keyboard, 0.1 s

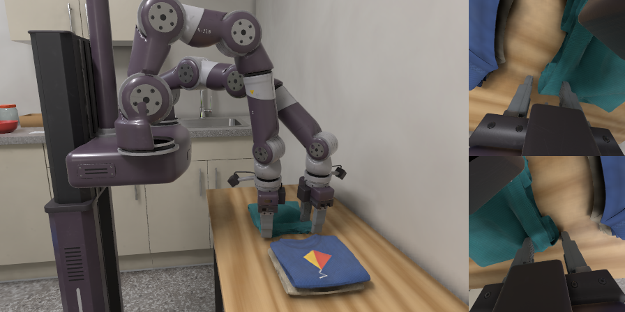R 80 393 821, -1 99 17, -4 17 -99, 48. L 204 391 837, -5 99 15, -36 -16 92, 47. Base. Camera 421, 0 23 97, 100 1 0

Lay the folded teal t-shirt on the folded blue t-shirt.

R> d1 f4 L> f3
